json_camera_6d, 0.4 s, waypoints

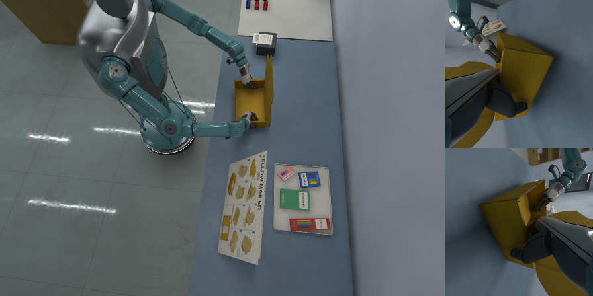R 173 -125 1206, 64 29 71, 2 -93 35, 5, tips 16 39 124, 21 59 125, 4 58 125. L 180 -356 1294, 64 28 71, 2 -94 35, 5, tips 15 -36 124, 21 -55 125, 4 -56 125. Base. Camera 1920, -3 -35 -93
{"right": {"position": [0.173, -0.125, 1.206], "rotation": [-0.768, 0.212, 0.604, 0.022, -0.935, 0.355], "gripper": 0.005, "thumb": [0.016, 0.039, 0.124], "index": [0.021, 0.059, 0.125], "middle": [0.004, 0.058, 0.125]}, "left": {"position": [0.180, -0.356, 1.294], "rotation": [-0.764, 0.213, 0.609, 0.019, -0.936, 0.352], "gripper": 0.005, "thumb": [0.015, -0.036, 0.124], "index": [0.021, -0.055, 0.125], "middle": [0.004, -0.056, 0.125]}, "base": [0.000, 0.000, 0.000]}

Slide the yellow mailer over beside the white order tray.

{"right": {"position": [0.175, -0.125, 1.207], "rotation": [-0.769, 0.211, 0.603, 0.022, -0.935, 0.355], "gripper": 0.000, "thumb": [0.017, 0.052, 0.119], "index": [0.021, 0.051, 0.122], "middle": [0.004, 0.054, 0.123]}, "left": {"position": [0.181, -0.355, 1.294], "rotation": [-0.765, 0.213, 0.607, 0.019, -0.936, 0.352], "gripper": 0.000, "thumb": [0.016, -0.050, 0.119], "index": [0.020, -0.045, 0.122], "middle": [0.004, -0.051, 0.123]}, "base": [0.102, 0.006, 0.001]}
